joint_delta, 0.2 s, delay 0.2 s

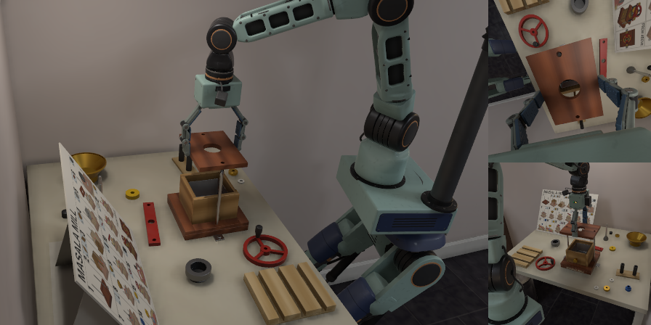R joints -37 21 -44 101 16 65 -115, 490 9 207, 0 0 -100, 97 23 0, 119. Torso joints 303. Camera 648 1057 783, -19 -85 -50, -98 16 11

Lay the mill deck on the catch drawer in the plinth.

R503505504507504489497488
